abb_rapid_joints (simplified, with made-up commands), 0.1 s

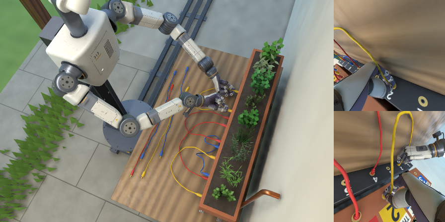R joints 50 5 -67 65 7 -33 -66, 724 67 140, 98 -9 -16, -1 84 -54, 0, tips 16 43 123, 24 49 125, 6 46 122, -10 43 56, -22 41 51. L joints 40 36 -63 65 50 -10 -114, 717 253 37, 98 13 -15, 0 75 66, 0, tips 13 -42 122, 22 -47 124, 4 -59 128, -10 -43 56, -22 -42 51. Torso joints 780. Base. Camera 800 -553 1422, -26 35 -90, 91 40 -10
T_ROB_R: MoveAbsJ [49.8,5.4,-67.0,64.9,6.5,-32.7,-65.9], v10, fine, tool0;
T_ROB_R: g_MoveTo 0.0;
T_ROB_R: Set_thumb [15.6,43.2,122.7];
T_ROB_R: Set_index [24.4,48.9,125.3];
T_ROB_R: Set_middle [5.9,45.6,121.8];
T_ROB_R: Set_ring [-10.3,43.0,56.0];
T_ROB_R: Set_little [-21.8,41.3,50.9];
T_ROB_L: MoveAbsJ [40.1,35.9,-62.8,64.9,50.2,-10.5,-113.6], v10, fine, tool0;
T_ROB_L: g_MoveTo 0.0;
T_ROB_L: Set_thumb [13.4,-42.2,122.4];
T_ROB_L: Set_index [22.3,-47.1,123.9];
T_ROB_L: Set_middle [4.1,-58.9,127.6];
T_ROB_L: Set_ring [-10.0,-43.2,55.6];
T_ROB_L: Set_little [-21.9,-41.9,50.7];
Set_torso [779.8];
Set_base [0.0,0.0,0.0];

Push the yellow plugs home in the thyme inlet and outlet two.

T_ROB_R: MoveAbsJ [50.1,5.3,-66.9,64.9,6.7,-33.1,-66.0], v30, fine, tool0;
T_ROB_R: Set_thumb [16.7,53.2,118.7];
T_ROB_R: Set_index [22.4,43.9,123.3];
T_ROB_R: Set_middle [5.9,47.6,121.8];
T_ROB_R: Set_ring [-10.3,42.0,58.0];
T_ROB_R: Set_little [-21.8,40.3,51.9];
T_ROB_L: MoveAbsJ [39.5,35.6,-61.3,65.1,48.8,-10.8,-113.0], v60, fine, tool0;
T_ROB_L: g_MoveTo 0.2;
T_ROB_L: Set_thumb [16.5,-51.2,118.4];
T_ROB_L: Set_index [22.3,-46.1,122.9];
T_ROB_L: Set_middle [5.1,-46.9,121.6];
T_ROB_L: Set_ring [-10.0,-42.2,57.6];
T_ROB_L: Set_little [-21.3,-41.1,51.2];
